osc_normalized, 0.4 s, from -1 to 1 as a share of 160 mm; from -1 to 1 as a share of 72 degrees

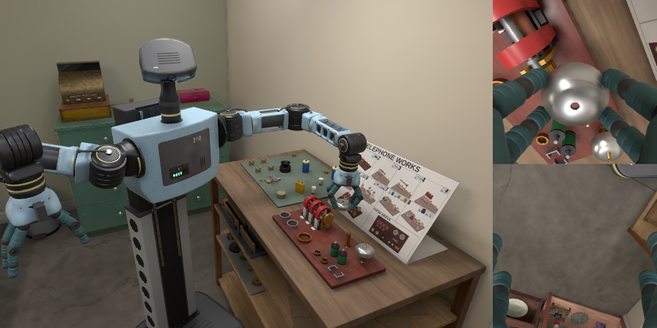R 250 -459 311, -1 1 -100, 0 100 1, 112, tips 19 -66 131, 19 66 131, -19 66 131, -19 -66 131. L 482 369 139, -2 0 -100, 82 57 -2, 41, tips 19 29 131, 19 -28 131, -19 -29 131, -19 28 131. Base. Camera 905 -580 735, -62 67 -41, 74 67 -1

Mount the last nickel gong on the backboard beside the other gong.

[0.000, -0.003, -0.001, 0.000, 0.000, 0.000, -1.00, 0.000, 0.000, 0.000, 0.000, 0.000, 0.000, 0.000, 0.000, 0.000, 0.000, 0.000, 0.000, 0.278, -0.255, -0.224, 0.000, 0.000, 0.000, 0.54, 0.000, 0.000, 0.000, 0.000, 0.000, 0.000, 0.000, 0.000, 0.000, 0.000, 0.000, 0.000, 0.000, 0.000, 0.000]
